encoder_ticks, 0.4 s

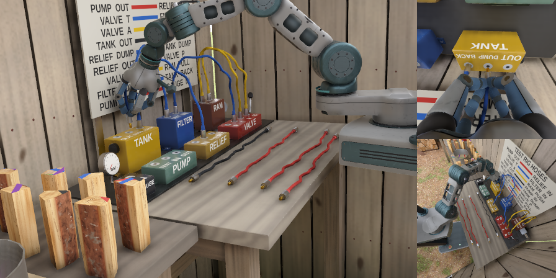R joints -22 -18 40 72 22 39 -36, 731 354 181, 52 6 -85, 45 83 33, 6, tips 0 -7 155, 10 0 156, 0 18 158, -15 0 157. Torso joints 582. Base. Camera -335 1281 445, 62 -74 -26, -78 -63 -7
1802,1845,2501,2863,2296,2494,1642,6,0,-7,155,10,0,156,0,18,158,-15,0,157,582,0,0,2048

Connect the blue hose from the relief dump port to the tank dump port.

1809,1823,2484,2929,2306,2414,1662,0,0,3,149,-10,0,144,0,-6,144,8,0,144,582,0,0,2048
